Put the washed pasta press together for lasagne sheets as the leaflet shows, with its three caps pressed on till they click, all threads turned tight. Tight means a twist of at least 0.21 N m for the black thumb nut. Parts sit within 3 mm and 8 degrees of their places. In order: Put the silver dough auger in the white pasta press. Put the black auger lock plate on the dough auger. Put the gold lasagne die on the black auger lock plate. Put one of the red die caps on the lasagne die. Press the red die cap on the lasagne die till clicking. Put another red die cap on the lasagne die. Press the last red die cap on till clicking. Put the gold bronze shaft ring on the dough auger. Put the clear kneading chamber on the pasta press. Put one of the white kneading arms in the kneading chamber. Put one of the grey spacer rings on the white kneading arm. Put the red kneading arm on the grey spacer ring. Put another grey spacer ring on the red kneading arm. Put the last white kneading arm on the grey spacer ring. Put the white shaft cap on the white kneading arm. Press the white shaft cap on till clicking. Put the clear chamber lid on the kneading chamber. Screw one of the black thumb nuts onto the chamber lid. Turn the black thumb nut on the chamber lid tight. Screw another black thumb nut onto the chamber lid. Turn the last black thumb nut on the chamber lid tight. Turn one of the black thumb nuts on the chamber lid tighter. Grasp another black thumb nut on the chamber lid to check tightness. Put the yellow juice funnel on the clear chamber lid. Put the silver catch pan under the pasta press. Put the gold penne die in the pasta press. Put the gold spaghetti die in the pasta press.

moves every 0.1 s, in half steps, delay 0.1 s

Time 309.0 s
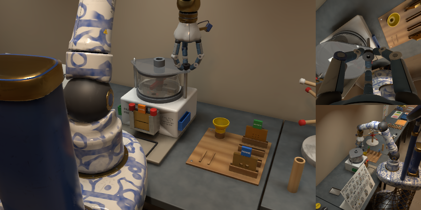C529 R519596498500600500495500400024t500481646i517510646m483510646e466503443

hold
Ri487494494m512490493
hold
hold
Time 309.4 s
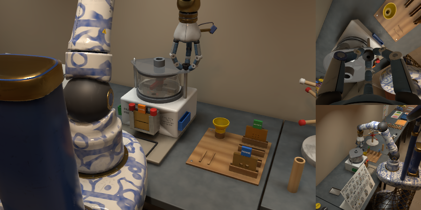C529 R519596498500600500474500403024t500481646i517511646m482510646e465503444

hold
R498500501
R498502501
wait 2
Rt500505498i494496497m506495497
Rt500501500i499500500m500500501
Rt500499500i501500500m499500500
R498502501498492501500t500498500i501501500m499500500
R498502501500454500500t500498500i501501500m498501500
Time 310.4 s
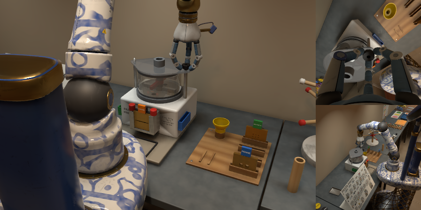C529 R519596498500600500476500403027t500479647i519512647m481511647e465504444

R501500502500414500500t500497500i502501500m497501500
R500498500500390500500t500495500i504501500m497502500
R500500500500386500500i503501500m497502500
R500500500503386500500
